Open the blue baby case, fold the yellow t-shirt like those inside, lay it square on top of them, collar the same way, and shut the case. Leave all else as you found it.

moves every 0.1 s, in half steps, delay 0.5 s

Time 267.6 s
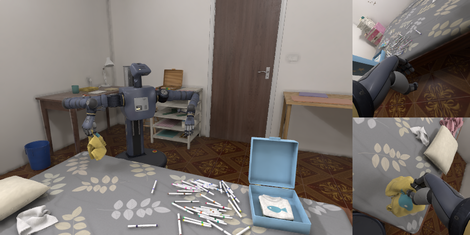C516 R357638611514593535465537414000t522552620i521565627m504551622r488552622l472555609e293593662 L523658672498600492518509598034t515477624i521429625m504428625r487428622l472426609e545598777

hold
hold
hold
hold
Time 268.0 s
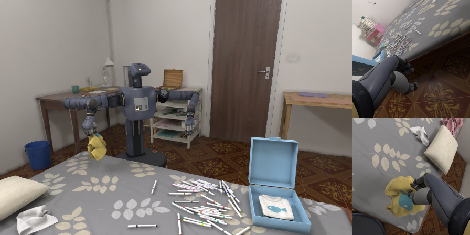C516 R357638611514593535465537414000t522552620i521565627m504551622r488552622l472555609e293593662 L523658672498600492518509598034t515477624i521429625m504428625r487428622l472426609e545598777

hold
hold
hold
hold
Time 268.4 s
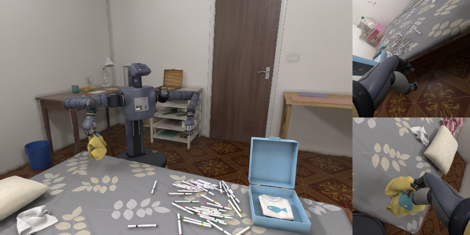C516 R357638611514593535465537414000t522552620i521565627m504551622r488552622l472555609e293593663 L523658672498600492518509598034t515477624i521429625m504428625r487428622l472426609e545598777

hold
hold
hold
hold
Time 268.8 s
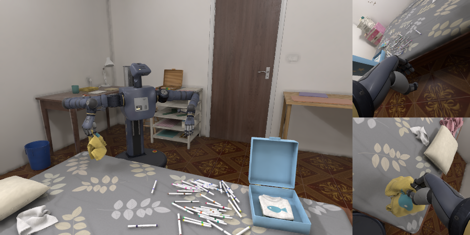C516 R357638611514593535465537414000t522552620i521565627m504551622r488552622l472555609e293593663 L523658672498600492518509598034t515477624i521429625m504428625r487428622l472426609e545598777

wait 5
R497500500 B500500501
R496500502 L502500501 B500500503
R495500503500502500500 L503500505500498500500 B500500507
R493500505 L505500510 B500500510
R490498505500502500500 L505500512500498500500 B500500513
R486498507500504500500 L505500512500498500500 B500500515
R479500508500504500500 L505500510500498500500 B500500518
R475500510500506500500 L503500508500498500500 B500500519
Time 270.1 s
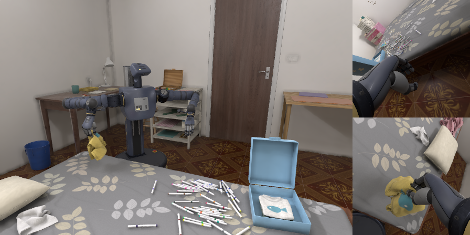C516 R357638611514593535465537414000t522552620i521565627m504551622r488552622l472555609e294593662 L524658673498600492517509598034t515477624i521429625m504428625r487428622l472426609e545598778

R473500513500506500500 L503500508500498500500 B500500521
R470500513500506500500 L505500507500498500500 B500500522
R467498513500508500500 L503500505500498500500 B500500523
R466498515500508500500 L502500504 B500500523
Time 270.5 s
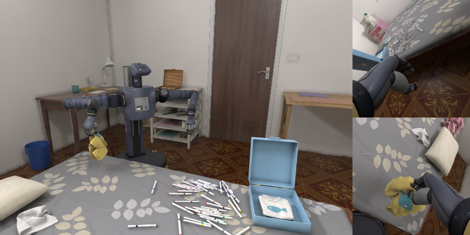C516 R360637610513593535466537413000t522552620i521565627m504551622r488552622l472555609e295593661 L527658680498600492512509599034t515477624i521429625m504428625r487428622l472426609e542596787

R463500518500508500500 B500500523
R461500517500508500500e489508546 B500500522
R463500515500510500500 L498500499 B500500521
R463500515500508500500 L498500496 B500500519
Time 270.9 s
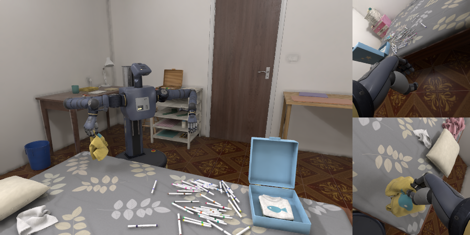C516 R361638609512593535468537413000t522552620i521565627m504551622r488552622l472555609e298593661 L531658689499600491504509600034t515477624i521429625m504428625r487428622l472426609e537595796

R466500515502508501500 L500498494 B500500517
R467500513502508501500 L500498494500502500500 B500500515
R471500512500506500500 L498500493 B500500513
R475498510500506500500 L498500490500502500500 B500500509
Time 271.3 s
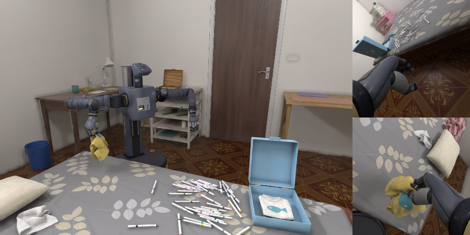C516 R362637609513593535468537413000t522552620i521565627m504551622r488552622l472555609e300594663 L534658698500600491497509600034t515477624i521429625m504428625r487428622l472426609e533594805

R479498508 L496500489500502500500 B500500506
R482500508500504500500e497508521 L496500489500504500500
R486500507 L496500489
R490500505500502500500 L498500490
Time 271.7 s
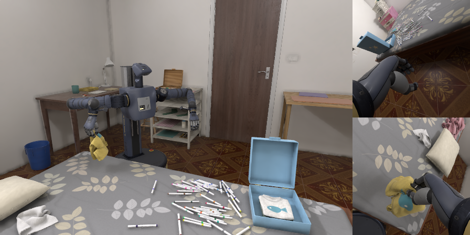C516 R360638609512593535467537413000t522552620i521565627m504551622r488552622l472555609e301594667 L535657703500600491493509599034t515477624i521429625m504428625r487428622l472426609e530595809

R495500503 L498500493500502500500
R496500502 L500500494
hold
L500500500
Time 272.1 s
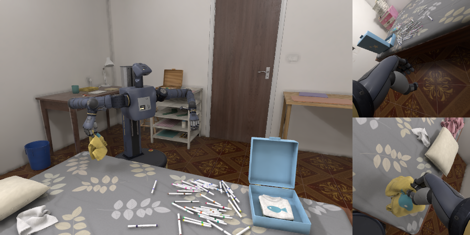C516 R358637611513593535465537414000t522552620i521565627m504551622r488552622l472555609e301595670 L535658702500600491493509599034t515477624i521429625m504428625r487428622l472426609e530597809

hold
hold
hold
B500500504
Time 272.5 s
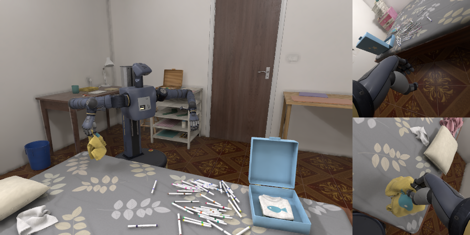C516 R357637611513593535465537414000t522552620i521565627m504551622r488552622l472555609e301595671 L534658701500600491494509599034t515477624i521429625m504428625r487428622l472426609e531598808

B500500514
B500500529
L502500501 B500500543
R503500500 B500500555
L500500503 B500500564
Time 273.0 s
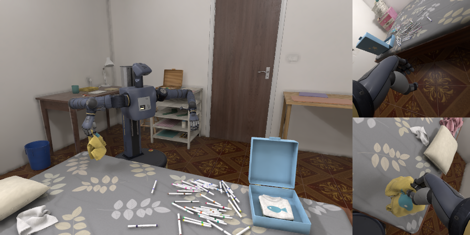C516 R357638611513593535465537414000t522552620i521565627m504551622r488552622l472555609e301595671 L535658701500600491494509599034t515477624i521429625m504428625r487428622l472426609e531598808

B500500571
R500498500 B500500573
B500500572
B500500568
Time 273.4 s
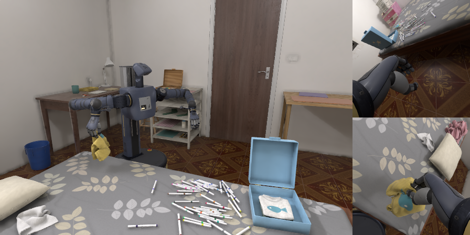C516 R372638605509593536475537410000t523552620i521565627m504551622r488552622l472555609e309595658 L538658716501600492482508598034t515477624i521429625m504428625r487428622l472426609e521598821

R500500500 B500500562
B500500552
B500500539
B500500525
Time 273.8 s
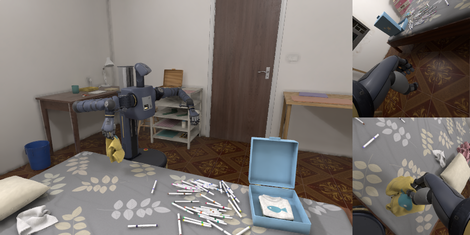C516 R400637600501593537495537407000t523552620i521565627m504550622r488552622l472555609e327595638 L538658743503600492462509592034t515477624i521429625m504428625r487428622l472426609e500598843

R497500500 L501500498
L501500496 B504500502
B511500499
R501500498 L501500498 B518500499
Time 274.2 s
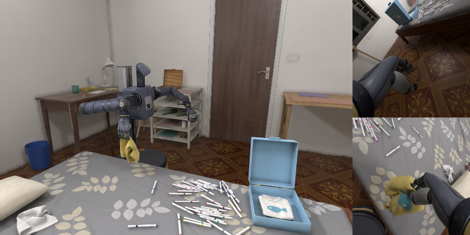C516 R422637600495593537510537408000t523552620i521565627m504550622r488552622l472555609e344595625 L535658763504600492447509585034t515477624i521429625m504428625r487428622l472426609e481598856

B526500499
B533500500
B540500500
B546500500
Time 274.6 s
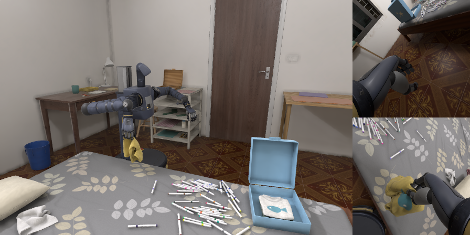C516 R425637599495593537512537408000t523552620i521565627m504550622r488552622l472555609e347595624 L536657765504600492446509584034t515477624i521429625m504428625r487428622l472426609e481598856

B552500500
B557500500
B562500500
B566500500
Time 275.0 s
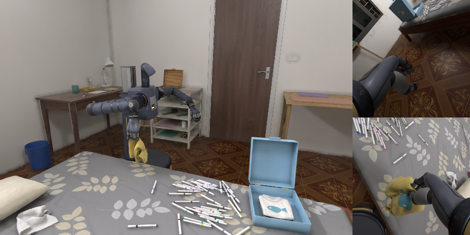C516 R438637595495593537512537408000t523552620i521565627m504550622r488552622l472555609e360595620 L549657761504600492446509584034t515477624i521429625m504428625r487428622l472426609e494598852

B569500500
B570500500
B572500500
B573500500
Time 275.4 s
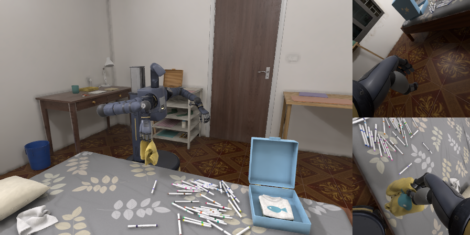C516 R461637588495593537512537408000t523552620i521565627m504550622r488552622l472555609e383595613 L572658753504600492446509584034t515477624i521429625m504428625r487428622l472426609e517598845

B572500500
B571500500
B569500500
B566500500
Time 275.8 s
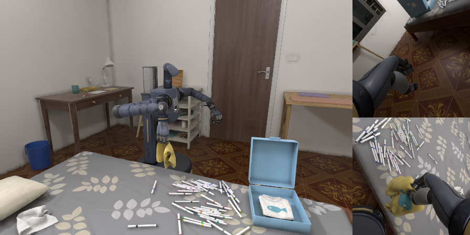C516 R490637579495593537512537408000t523552620i521565627m504550622r488552622l472555609e412595604 L601658744504600492446509584034t515477624i521429625m504428625r487428622l472426609e546598836

B562500500
B558500500
B553500500
B548500500
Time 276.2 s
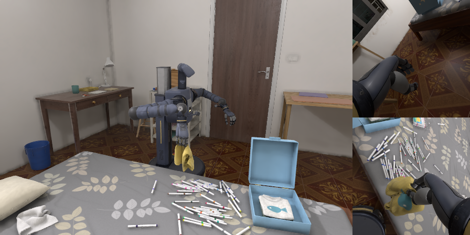C516 R520637570495593537512537408000t523552620i521565627m504550622r488552622l472555609e442595594 L631658735504600492446509584034t515477624i521429625m504428625r487428622l472426609e575598826

B542500500
B535500500
B527500500
L499498502 B520500500
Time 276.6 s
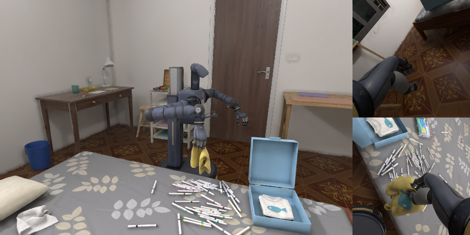C516 R542638563495593537512537408000t523552620i521565627m504550622r488552622l472555609e460595589 L652658728504600492446508584034t515477624i521429625m504428625r487428622l472426609e594598820

B513500500
B506500499
B506500494
B515500483
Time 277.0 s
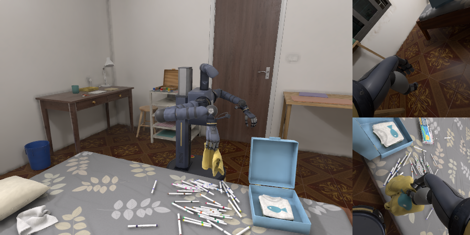C516 R559638557494593537512537408000t523552620i521565627m504550622r488552622l472555609e481595582 L670658723504600492446508584034t515477624i521429625m504428625r487428622l472426609e615598814

B527499470
R504502498 L505504497 B538498459
L503502497 B548498450
R498500499 B555497444
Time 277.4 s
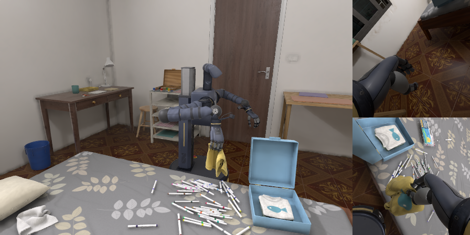C516 R562638556495593537511537408000t523552620i521565627m504550622r488552622l472555609e484595581 L673658721504600492446508584034t515477624i521429625m504428625r487428622l472426609e618598813

B561496436
L500500497 B565496432
B566496431
B566496431
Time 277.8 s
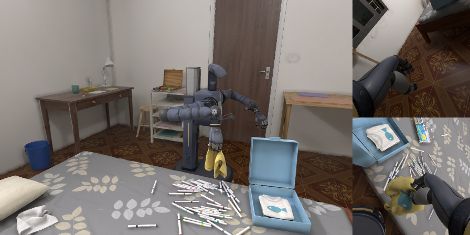C516 R561637550499593537500537407000t523552620i521565627m504550622r488552622l472555609e486595584 L691657701503600492456509590034t515477624i521429625m504428625r487428622l472426609e647598798

B563496433
B559496439
R499500502 B552497445
R499500502 B544498455
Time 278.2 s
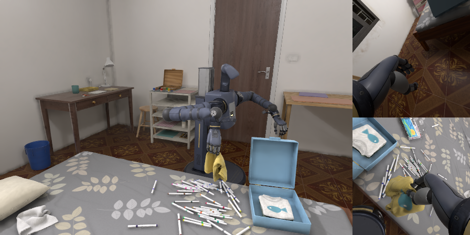C516 R558637540506593536482537409000t523552620i521565627m504550622r488552622l472555609e492595589 L716658661501600492475508597034t515477624i521429625m504428625r487428622l472426609e692598766

B535498465
B524499475
R500500500 B512499488
R502498501 L500498506
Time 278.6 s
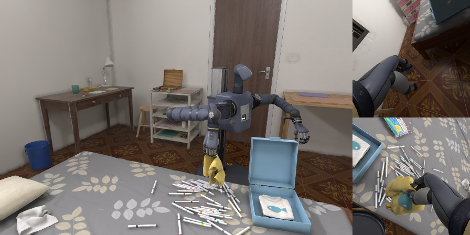C516 R553638531513593535465537414000t523552620i521565627m504550622r488552622l472555609e497595592 L731658620500600492494508599034t515477624i521429625m504428625r487428622l472426609e728599727

hold
hold
hold
B500500500
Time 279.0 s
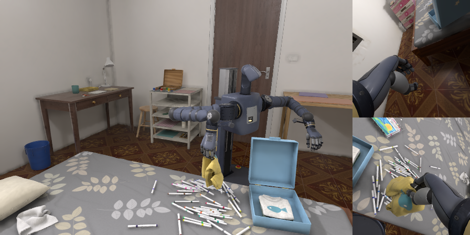C516 R551638527516593534458537417000t523552620i521565627m504550622r488552622l472555609e500595592 L735658603499600492502508600034t515477624i521429625m504428625r487428622l472426609e741599709

hold
hold
hold
hold
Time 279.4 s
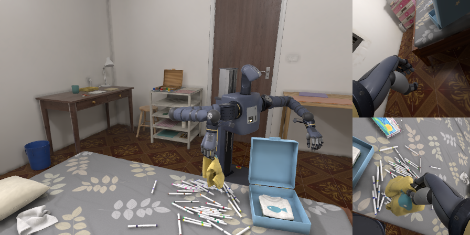C516 R551638528516593533458537417000t523552620i521565627m504550622r488552622l472555609e500595592 L736658603499600491502509600034t515477624i521429625m504428625r487428622l472426609e740598710

hold
hold
hold
hold
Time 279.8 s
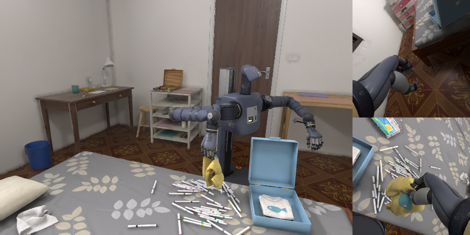C516 R551638528516593533459537417000t523552620i521565627m504550622r488552622l472555609e500595592 L736658603499600491502509600034t515477624i521429625m504428625r487428622l472426609e740598710

hold
hold
hold
hold
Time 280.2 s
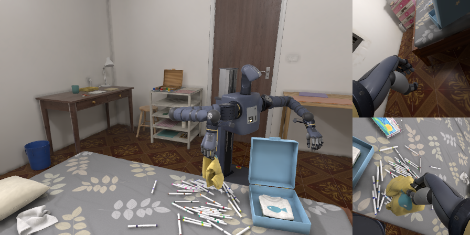C516 R551637528516593533458537417000t523552620i521565627m504550622r488552622l472555609e500595592 L736658603499600491502509600034t515477624i521429625m504428625r487428622l472426609e740598710

hold
hold
hold
hold
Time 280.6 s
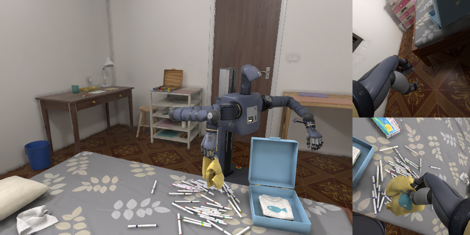C516 R551637528516593533458537417000t523552620i521565627m504550622r488552622l472555609e500595592 L736658603499600491502509600034t515477624i521429625m504428625r487428622l472426609e740598710

hold
hold
hold
hold
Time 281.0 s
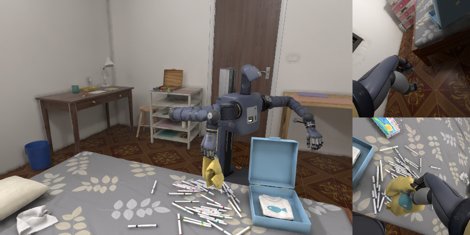C516 R551637528516593533458537417000t523552620i521565627m504550622r488552622l472555609e500595592 L736658603499600491502509600034t515477624i521429625m504428625r487428622l472426609e740598710

hold
R505500497
R514498493
R522498490500498500500
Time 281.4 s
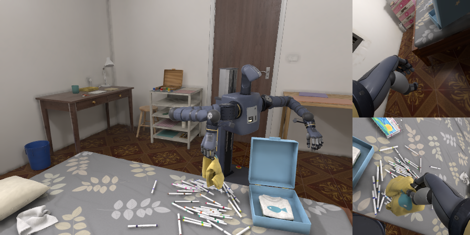C516 R551637528516593533458537417000t523552620i521565627m504550622r488552622l472555609e500595592 L736658603499600491502509600034t515477624i521429625m504428625r487428622l472426609e740598710

R529498485
R534498482501498498500
R538498481501496498500
R541498480
R541498480500498500500
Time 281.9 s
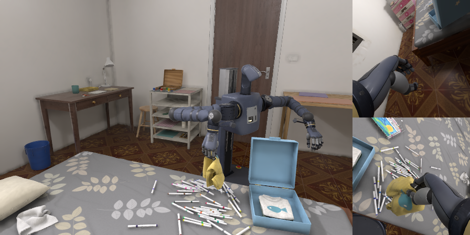C516 R553637527516593533459537417000t523552620i521565627m504550622r488552622l472555609e500594590 L736658603499600491502509600034t515477624i521429625m504428625r487428622l472426609e740598710

R541498480501496498500
R540498482
R540498482500498500500e518502446
R540498482500498500500e521504446
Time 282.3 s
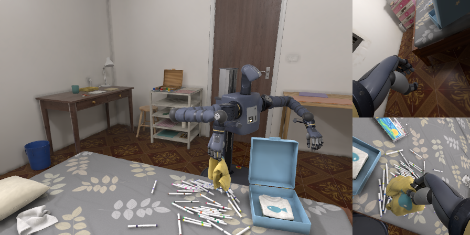C516 R562637522516593534461538416000t523552620i521565627m504550622r488552622l472555609e502593578 L736658603499600491502509600034t515477624i521429625m504428625r487428622l472426609e740598710

R541498480501496498500
R541500483501496498500
R541500483
R540498482500498500500
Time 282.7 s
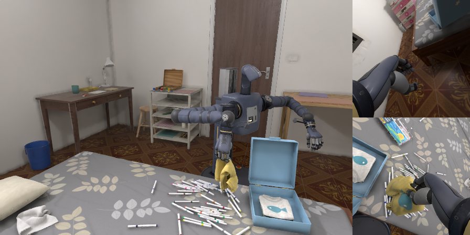C516 R571637518515592535463538415000t523552620i521565627m504550622r488552622l472555609e505592567 L736658603499600491502509600034t515477624i521429625m504428625r487428622l472426609e740598710

R540498482500496500500
R541500483501496498500
R541500483501496498500
R540500485
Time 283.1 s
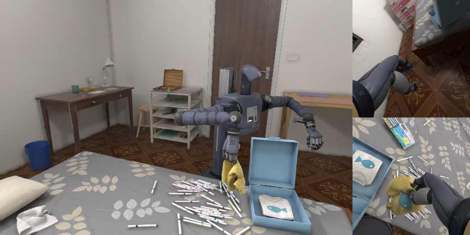C516 R580636514515592536465539415000t523552620i521565627m504550622r488552622l472555609e510592556 L736658603499600491502509600034t515477624i521429625m504428625r487428622l472426609e740598710

R540500485500498500500
R540500485500498500500
R540498482501496498500
R539498483
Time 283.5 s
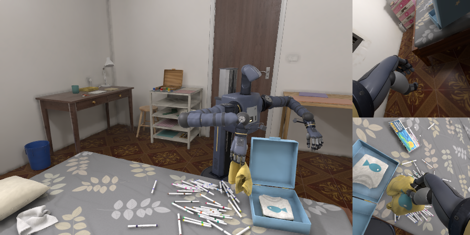C516 R589636511514592538468540414000t523552620i521565627m504550622r488552622l472555609e516592547 L736658603499600491502509600034t515477624i521429625m504428625r487428622l472426609e740598710

R540500485501496498500
R540502485
R540504485500498500500
R540506485500496500500
